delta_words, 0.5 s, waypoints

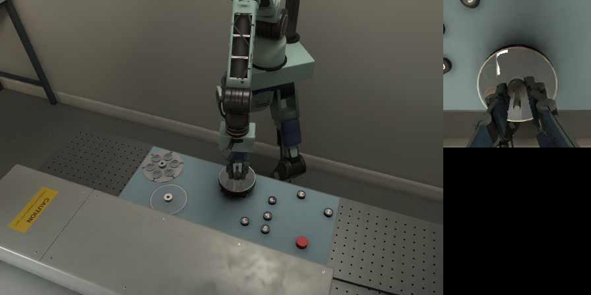R 26 876 714, 0 100 0, -99 0 11, 24. Camera 941, -2 73 68, 100 2 0

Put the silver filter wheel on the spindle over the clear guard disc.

R right 0 open 15
